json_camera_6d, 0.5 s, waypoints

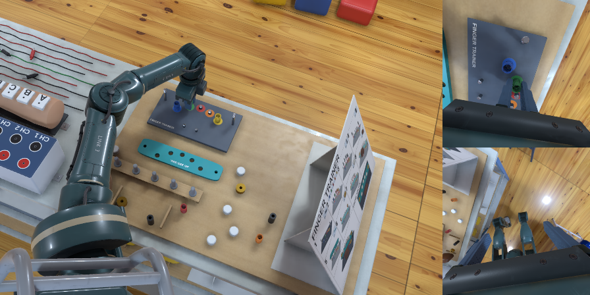R 115 392 812, -7 50 87, 31 83 -45, 110. L -95 -137 1424, -7 49 87, 37 -79 48, 17. Base. Camera 1217, 7 -50 -87
{"right": {"position": [0.115, 0.392, 0.812], "rotation": [0.948, -0.240, 0.211, 0.312, 0.835, -0.454], "gripper": 0.110}, "left": {"position": [-0.095, -0.137, 1.424], "rotation": [-0.924, -0.360, 0.125, 0.374, -0.792, 0.482], "gripper": 0.017}, "base": [0.000, 0.000, 0.000]}

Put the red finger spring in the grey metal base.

{"right": {"position": [0.115, 0.392, 0.812], "rotation": [0.948, -0.240, 0.211, 0.312, 0.835, -0.454], "gripper": 0.110}, "left": {"position": [-0.095, -0.139, 1.420], "rotation": [-0.923, -0.363, 0.127, 0.378, -0.793, 0.478], "gripper": 0.029}, "base": [0.000, 0.000, 0.000]}
